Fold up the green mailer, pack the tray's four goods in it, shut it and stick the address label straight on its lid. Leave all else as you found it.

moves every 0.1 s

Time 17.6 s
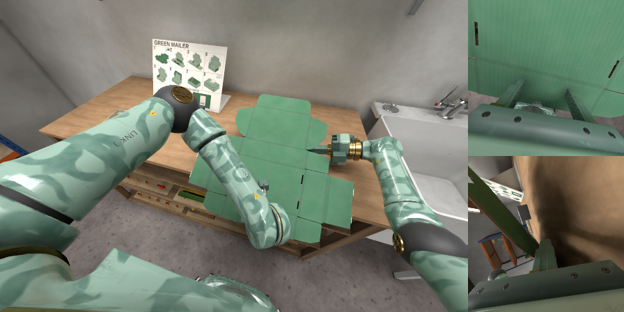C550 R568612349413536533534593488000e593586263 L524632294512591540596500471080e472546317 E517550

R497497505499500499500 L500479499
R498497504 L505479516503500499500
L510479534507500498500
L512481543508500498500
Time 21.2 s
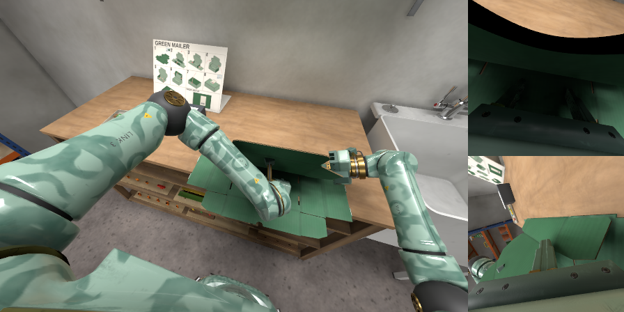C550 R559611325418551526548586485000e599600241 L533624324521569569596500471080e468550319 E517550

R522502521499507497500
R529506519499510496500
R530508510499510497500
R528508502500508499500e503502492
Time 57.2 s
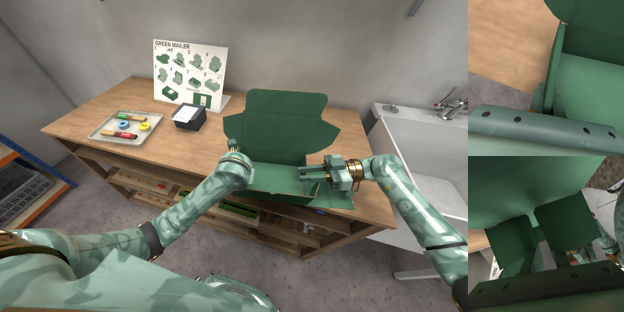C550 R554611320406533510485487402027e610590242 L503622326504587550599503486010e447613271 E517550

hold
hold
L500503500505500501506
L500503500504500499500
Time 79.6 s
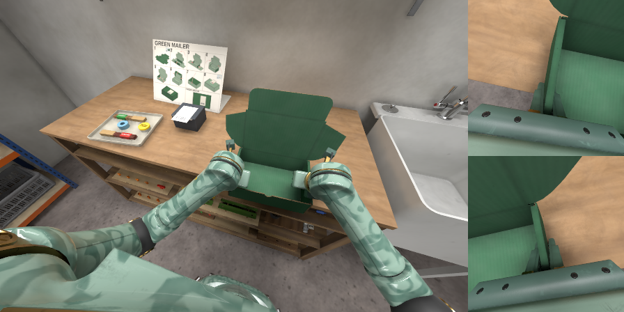C550 R562622320518585550597495475013e590606238 L502622324511588547596503473010e440612274 E517550

R502511500500500497500
R503510500500500495500e503499499
R504510500500501494500
R504510500500501494500
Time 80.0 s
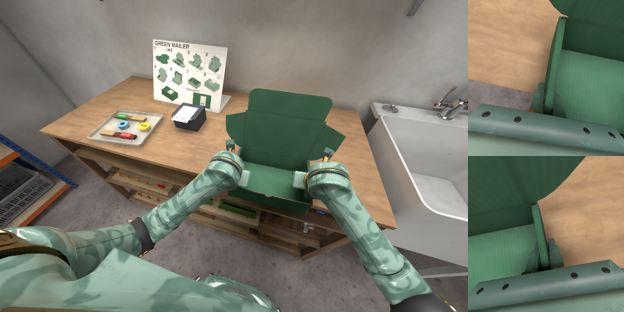C550 R563622319520585549597491476014e590605239 L502623324511588547596503472010e440612274 E517550

R504510500
hold
hold
L501500500500500500500
hold
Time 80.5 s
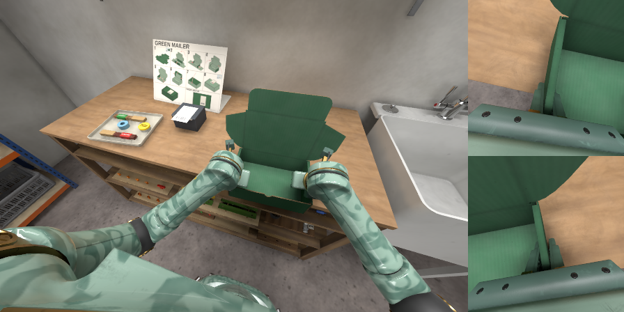C550 R563622319520585548597490476014e590605239 L502623324512588546596501473010e440612274 E517550

hold
hold
R502503500502502500490 L500500500501501501531
R500498499503502503500 L500499500501501502500
R500497499503501502494 L499492500502501504500
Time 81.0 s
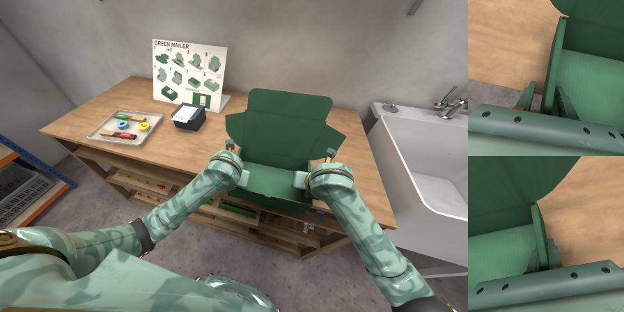C550 R562622319516585550597496475009e590605238 L502622324511588547596503472040e440612273 E517550

R501498500501501498495 L499484501503501503500
R501499500500501497495 L500468501
R501500500500501497495 L499457501501502500500
L493458506502508496500
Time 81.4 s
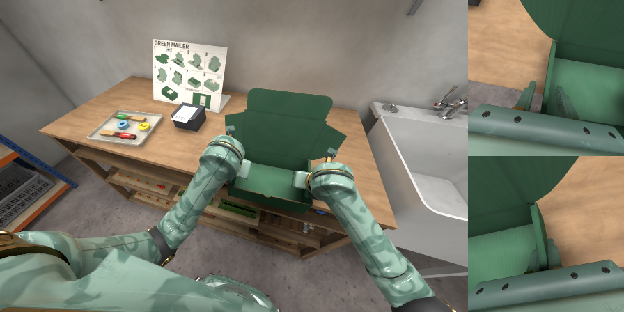C550 R562621319517585550597496475009e590606238 L501608325512587548595504469040e454613269 E517550

R501500500500500498500 L486465512504516492500
R500500501 L480473518505522489500e464497521
L477478521506526488500e446495522
L479480523507527487500e451494515
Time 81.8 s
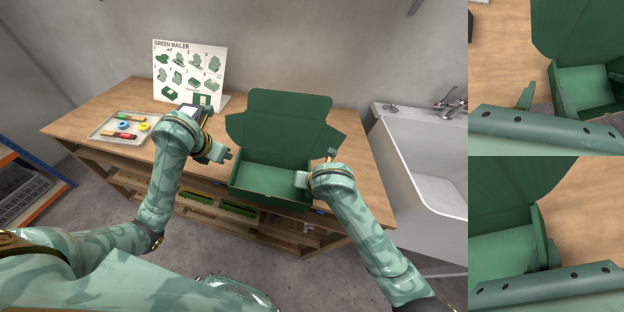C550 R562621319516585550597496475009e591605238 L493597333542579546579494439040e443612275 E517550

L482482526507527486500e468495509
L487485530507527486500e485495510
L492488533507527486500e497493515
L499491535507527485500e506489521
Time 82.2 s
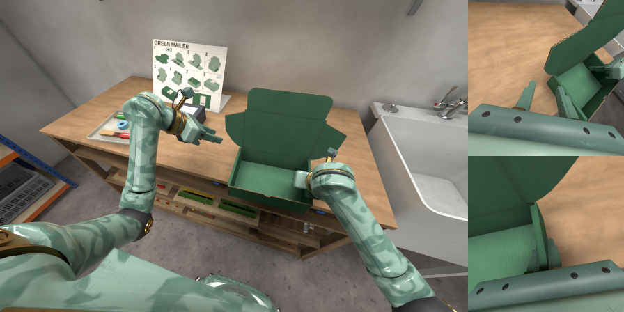C550 R562621319516585550597496475009e591605238 L488591346572563529545488412040e435609281 E517550

L505494535507527486500e511485527
L513497532508527486500e516481530
L521499527507525487500e520479531
L532502518505518491500e527483523
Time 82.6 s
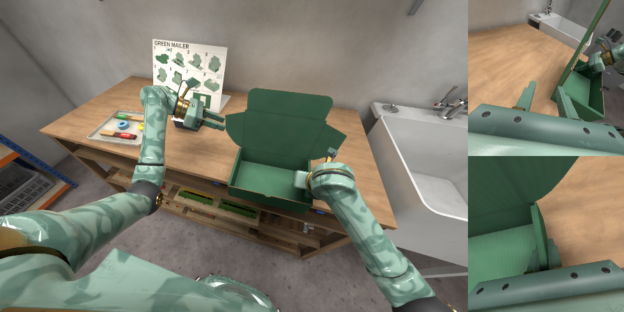C550 R563621319517585550597496474009e591605237 L494589360590544502506492400040e441600294 E517550

L537504505503510496500e529491510
R497499500 L520503486502504499500
L498503470501501501511
L492505464
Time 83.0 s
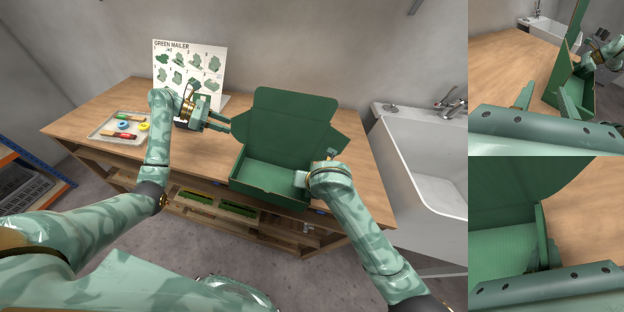C550 R563622319519586548596494473011e589606238 L498589353591541497500494400050e443601293 E517550

L499507464500501501520e493518475
L510507470500504501500e502512482
L518505477500506501505e507506491
L525502485499507501500e512500500
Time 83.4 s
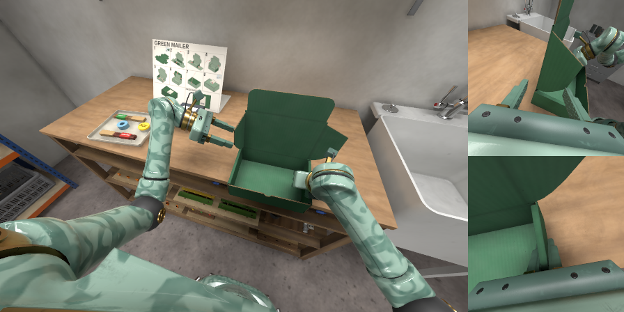C550 R562622319517585550597496475009e591605237 L502591342591541492494494400070e442606286 E517550

L529500491499508500490e517496506
L531498496500509500500e519493510
L530497499500508500467e519490512
L528498500500508500500e519489511
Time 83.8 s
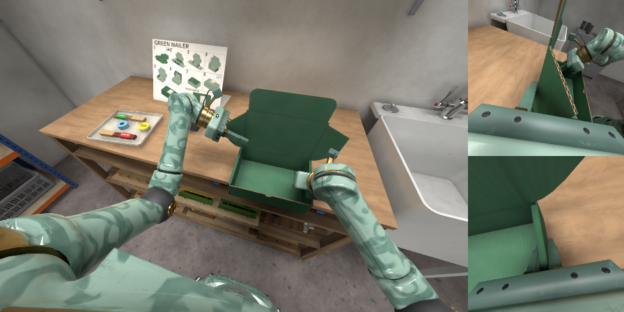C550 R563622319516585551597497475009e591605237 L514590342589541481482494402035e450603290 E517550

L527500497500508499500
L521502495499506500500
L513504493498503501490
L510505492498502501490
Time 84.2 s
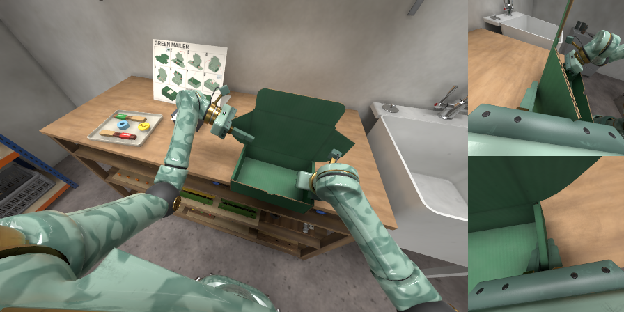C550 R564622318516586549596498474010e592605236 L518589343589539478478496403032e453600293 E517550

L509506493499502502490
L510506493499503502490
L510506493498503503490
L509506492498502504490
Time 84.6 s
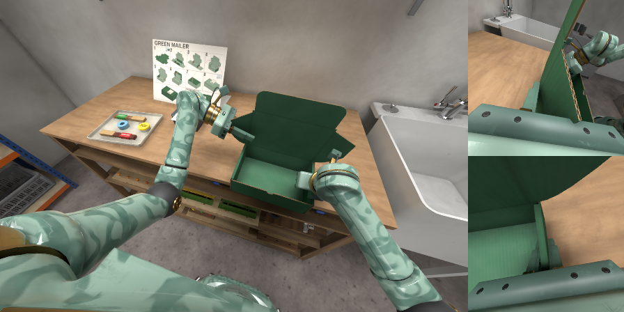C550 R564622318515586549596498474011e592605236 L518589343590538477477496403026e454600293 E517550

L509506492499502504490
L509507493499502504490
hold
hold
hold
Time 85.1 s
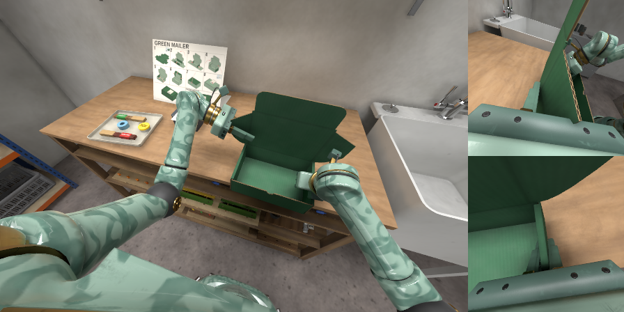C550 R564622318515586549597498474011e592605236 L518589343590538477477496403025e453600293 E517550

L500504498499502504540
L488502503
L471500509e477495510
L456498513e469494510
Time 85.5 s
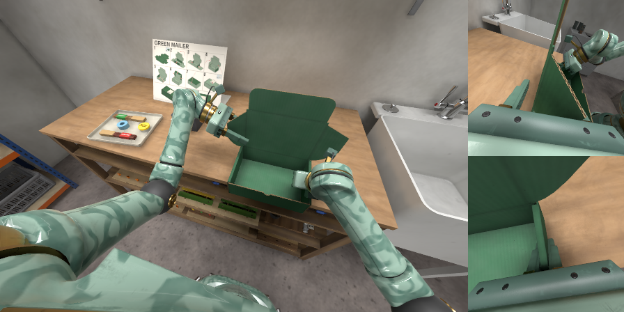C550 R562622319517585550597496475009e590606238 L512589345589539475476495403065e448599295 E517550

L451497514500497502500e465494507
L452497515500494501500e467495503
L459497519500491501500e476496502
L468498527500489501475e487495505
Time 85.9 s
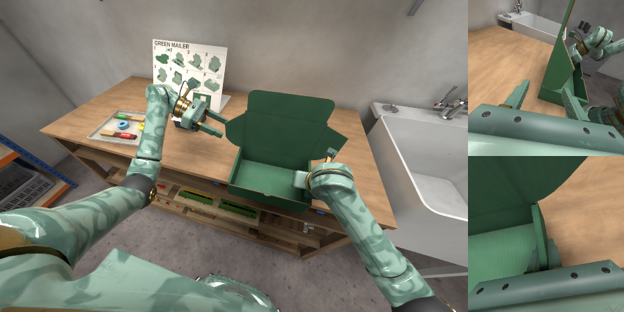C550 R562622319517585550597496475009e591606238 L492588352590541483484494401065e435597297 E517550

L487499536500488501500e506491510
L502499539500488501500e519489513
L507499525500492501500
L504500509
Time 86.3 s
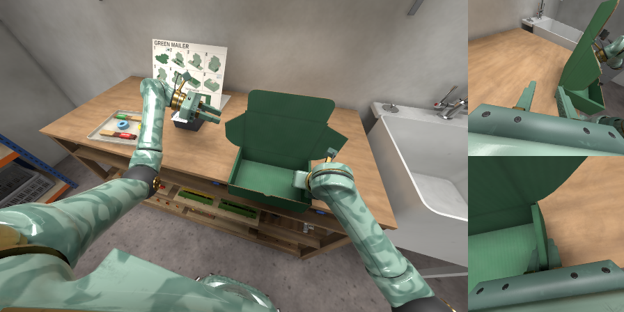C550 R562622319517585550597496475009e590606237 L489588365591542496498494400040e439593302 E517550

hold
hold
L511500491502500499500
L522500481504501499500
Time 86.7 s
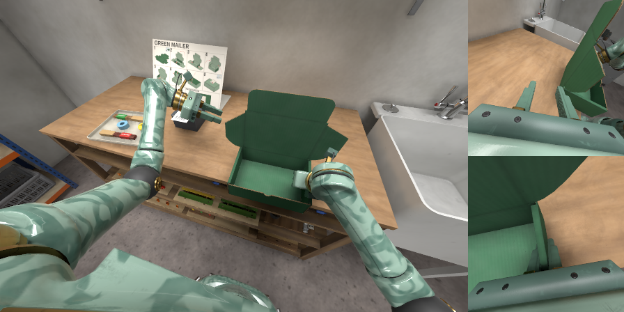C550 R562621319517585550597496475009e591605237 L492588365591542498500495400040e440594300 E517550

L526500476505501499500
L523500476504501499510e516515482
L513502470502502499500e508517479
L503504465501503499510e496518477
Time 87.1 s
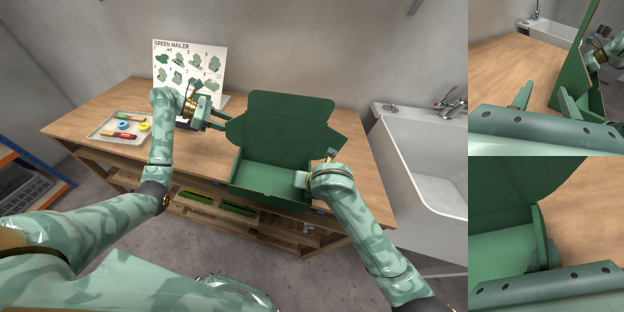C550 R562622319517585550597496475009e590605238 L500588354591541499498501400050e445602292 E517550

L505504471500504500500e496512484
L514502481500506500500e503503494
L522500490500508500500e510497504
L525498495500509500495e513493509
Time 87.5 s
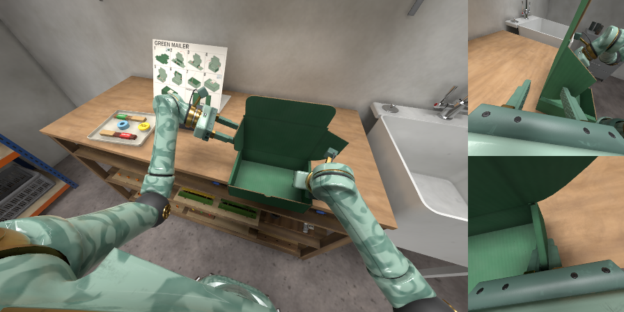C550 R562622319516585550597496475009e591605237 L506589345591541492490501400060e447604289 E517550

L526497498500508500500e514491511
L526497498500508500477e516490510
L527501496500508500500e518492507
L527504494500507500500e519494504
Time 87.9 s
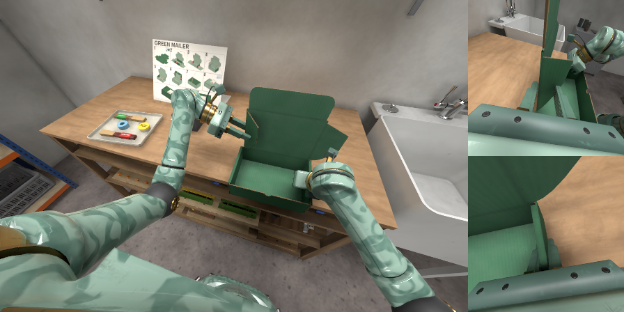C550 R563622319517585550596496474009e590606237 L517589344589541480477501403032e453600293 E517550

L518503495500504500500
hold
L500500500
L499500500500500500474
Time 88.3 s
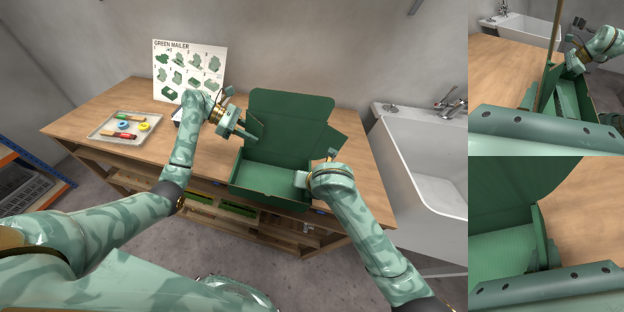C550 R562622319517585550596496474009e590606238 L521589343588541476474501404032e456599293 E517550

L500500500
hold
L500500500500499500500
hold
hold
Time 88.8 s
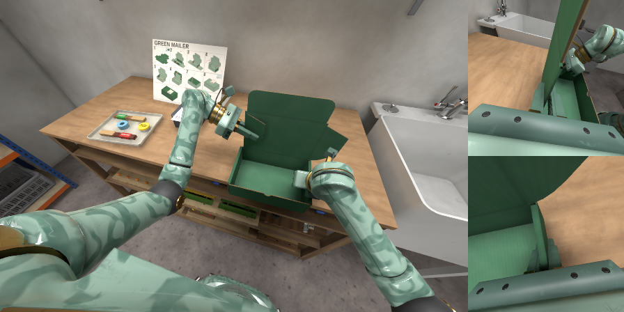C550 R562622319517585550597496474009e590606238 L521590343588541475472501404009e456599294 E517550

R500499499501500497531
hold
hold
hold
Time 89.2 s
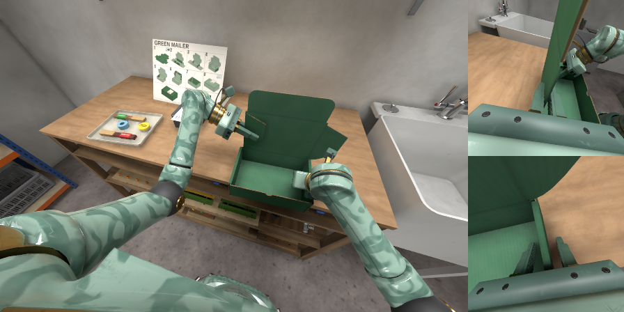C550 R562621319518585550596494474040e590606238 L521590343588541476473501404009e456599293 E517550

R500496500500500500500 L500499500500500500496
R500490500
R500477500499500503500
R500460499498502508500
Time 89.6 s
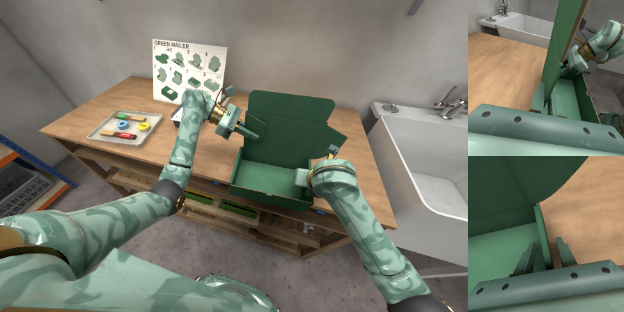C550 R562616319517585550597496474040e588606239 L521590343588541476473501404009e456599294 E517550

R501456498496504516500e491492523
R501462498493505524500e520478522
R503466498492507530500e545467515
R505468496491508533500e547468505
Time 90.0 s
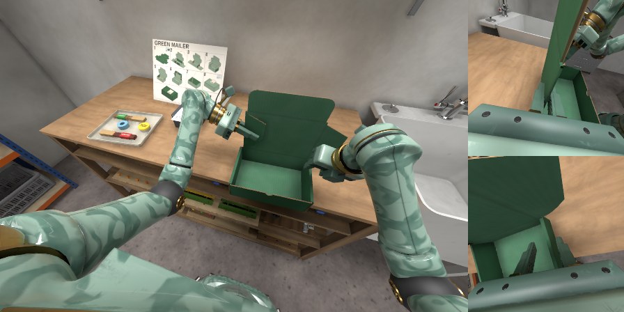C550 R563600318492590542591524467040e595598248 L521590343588541476473501404009e456599294 E517550

R505468494491508534531e534477498
R504467494491507534500e522486494
R505467495492507534500e514492493
R506468497492507534500e510496493
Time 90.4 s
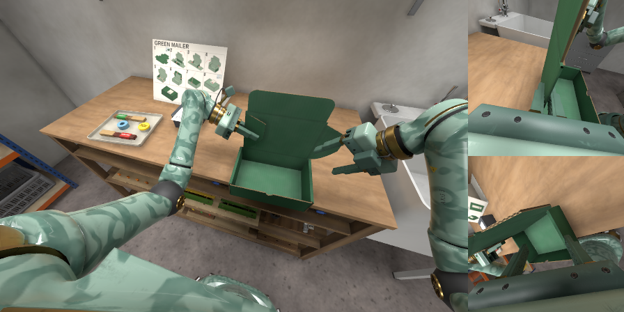C550 R565587316453581534566558452071e606591246 L521590343588541476473501404009e456599294 E517550

R505470502492507534500e505499496
R505472508492507533500e499501500
R505474514491508533500e493503504
R505477519491508533500e488505508
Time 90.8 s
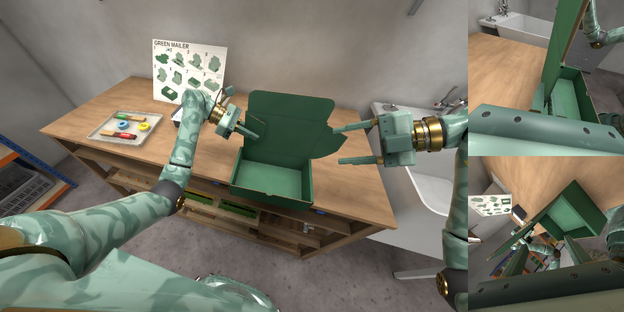C550 R567575319422554532526574437071e606591246 L521590343588541476473501404009e456599294 E517550

R505478523492507531500e485505511
R505477527493507529500
R504481522495505521500
R502491510
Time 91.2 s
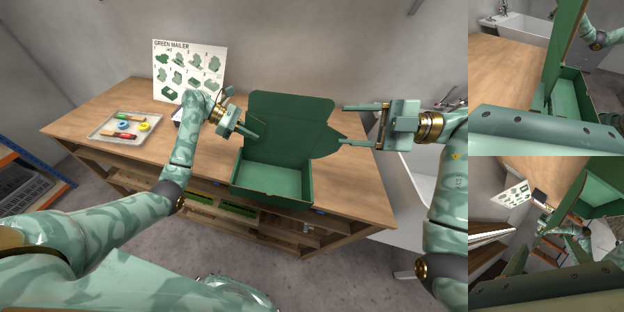C550 R569566329409523535490569429071e601591251 L521590343588541476473501404009e456599293 E517550

R500497502500501502500
hold
hold
hold
hold
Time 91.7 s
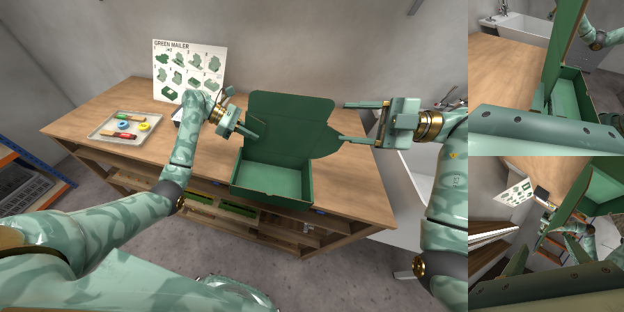C550 R569565330409521536488569429071e600591252 L521590343588541476473501404009e456599294 E517550

R500499498
hold
hold
hold
R481499509502498499497
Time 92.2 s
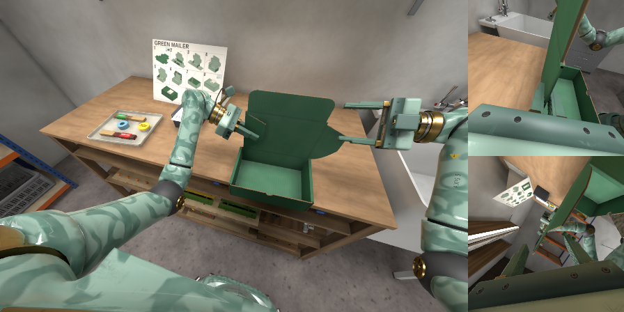C550 R569565330409521536488569429071e600591251 L521590343588541476473501404009e456599294 E517550

R466499517506496498500e476500521
R470497512521494492493e473503519
R484496501537492486487e478506510
R493497490547492482500e480510502
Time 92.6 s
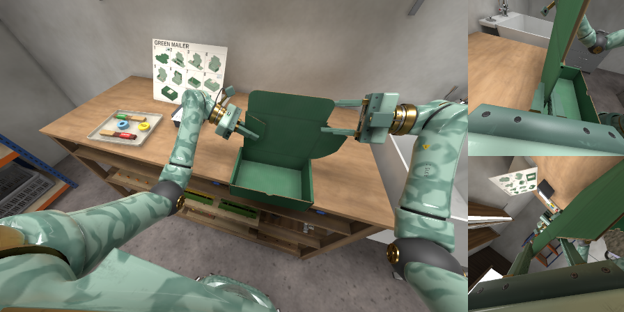C550 R558564334408521533503588452055e591592258 L521590343588541476473501404009e456599293 E517550

R495500485551492479491e477515497
R495505484553493477500e474517495
R495509486553493477492e471517494
R496513489553493475500e467515495
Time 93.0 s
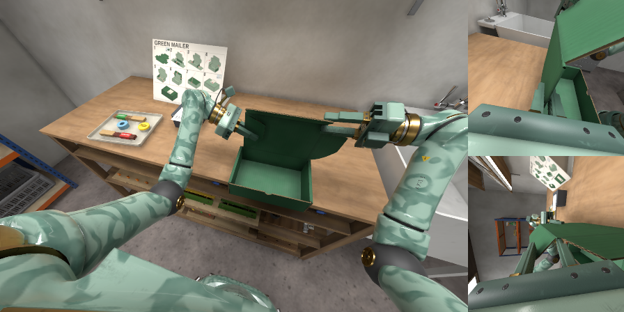C550 R557565328411521540533590528039e580599256 L521590343588541475472502404009e456599294 E517550

R497517492553494474492e463512497
R498519497550495473500e464509498
R499519500547495473490e474507496
R500519503544495473490e485506494 L500498500
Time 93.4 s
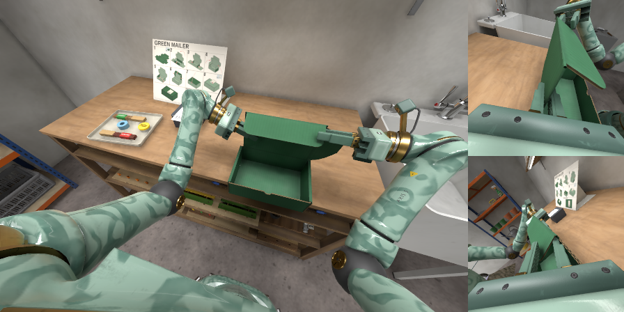C550 R556572327415520549552529580027e565603254 L521590343588541475472502404009e456599294 E517550

R501517505538495475490e491505494
R500513504523497483490e495503496
R501509502505500493507
R508502497482504506500
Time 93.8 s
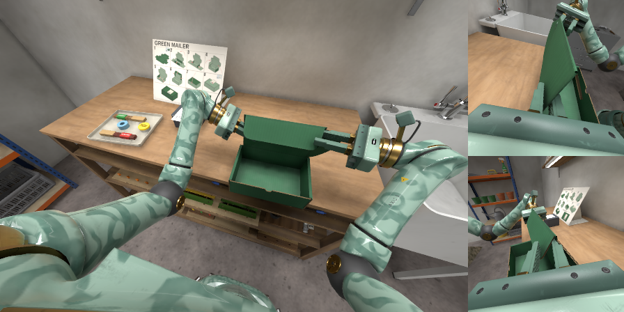C550 R557575328416517551550488586024e564605253 L521590343588542477473503404011e456599294 E517550

R516497491463507518500e535502488
R523494488455509523500e543501485
R524491488458509524500e542499484
R513493492473506516500e527498490
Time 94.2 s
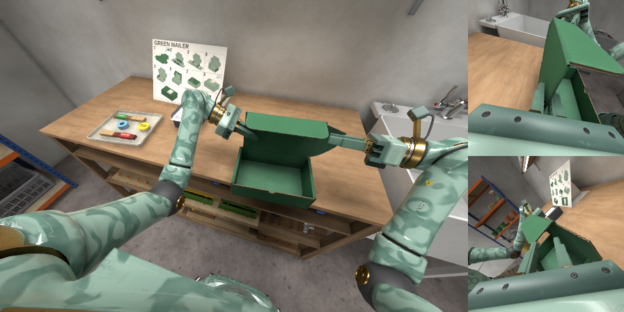C550 R564573324415521549552552568031e580605247 L521590343588540476473501404009e456599293 E517550

R504497496490502505500e509499496
R500499499
hold
hold
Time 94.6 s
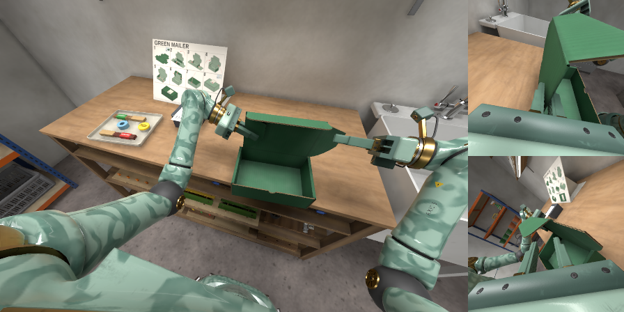C550 R565572323415521549551560562031e582604247 L521590343588541476473501404009e456599293 E517550

R517486506501500500509
R533475515503499498500
R534480526509495491500e526466529
R527491535515492485500e514463536
